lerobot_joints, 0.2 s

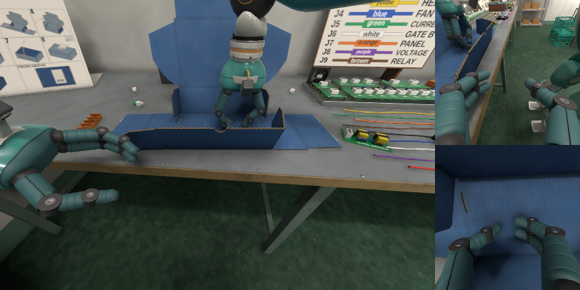R joints 82 33 -73 81 77 -82 -26, 501 -50 816, 0 1 -100, -1 100 1, 20, tips 0 -18 142, 12 19 144, -12 19 144. L joints 6 37 -1 114 97 -77 16, 329 154 843, 6 -90 -42, -100 -4 -8, 59, tips 0 39 145, 12 -37 147, -12 -37 146. Torso joints 467. Base. Head 0 42. Camera 189 0 1023, 74 0 -67, 0 -100 0
{"right_j1.pos": 82.4, "right_j2.pos": 32.9, "right_j3.pos": -72.9, "right_j4.pos": 80.6, "right_j5.pos": 77.1, "right_j6.pos": -82.2, "right_j7.pos": -26.2, "right_grip.pos": 16, "right_thumb_x.pos": 0.0, "right_thumb_y.pos": -18.0, "right_thumb_z.pos": 141.9, "right_index_x.pos": 11.5, "right_index_y.pos": 18.7, "right_index_z.pos": 143.7, "right_middle_x.pos": -11.5, "right_middle_y.pos": 19.0, "right_middle_z.pos": 143.7, "left_j1.pos": 6.0, "left_j2.pos": 36.6, "left_j3.pos": -0.8, "left_j4.pos": 114.0, "left_j5.pos": 97.3, "left_j6.pos": -77.1, "left_j7.pos": 15.7, "left_grip.pos": 47, "left_thumb_x.pos": 0.0, "left_thumb_y.pos": 38.6, "left_thumb_z.pos": 145.2, "left_index_x.pos": 11.5, "left_index_y.pos": -37.3, "left_index_z.pos": 146.6, "left_middle_x.pos": -11.5, "left_middle_y.pos": -37.2, "left_middle_z.pos": 146.4, "t1.pos": 467.3, "forward.pos": 0.0, "left.pos": 0.0, "turn_left.pos": 0.0, "pan.pos": 0.0, "tilt.pos": 42.0}

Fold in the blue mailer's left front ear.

{"right_j1.pos": 81.7, "right_j2.pos": 32.5, "right_j3.pos": -73.6, "right_j4.pos": 79.6, "right_j5.pos": 76.6, "right_j6.pos": -81.8, "right_j7.pos": -26.4, "right_grip.pos": 28, "right_thumb_x.pos": 0.0, "right_thumb_y.pos": -26.0, "right_thumb_z.pos": 144.9, "right_index_x.pos": 11.5, "right_index_y.pos": 25.1, "right_index_z.pos": 146.6, "right_middle_x.pos": -11.5, "right_middle_y.pos": 25.9, "right_middle_z.pos": 146.7, "left_j1.pos": 6.2, "left_j2.pos": 36.6, "left_j3.pos": -0.8, "left_j4.pos": 114.0, "left_j5.pos": 97.3, "left_j6.pos": -77.1, "left_j7.pos": 15.8, "left_grip.pos": 47, "left_thumb_x.pos": 0.0, "left_thumb_y.pos": 38.1, "left_thumb_z.pos": 145.3, "left_index_x.pos": 11.5, "left_index_y.pos": -37.2, "left_index_z.pos": 146.6, "left_middle_x.pos": -11.5, "left_middle_y.pos": -36.9, "left_middle_z.pos": 146.4, "t1.pos": 466.2, "forward.pos": 0.0, "left.pos": -0.2, "turn_left.pos": 0.0, "pan.pos": 0.1, "tilt.pos": 42.0}
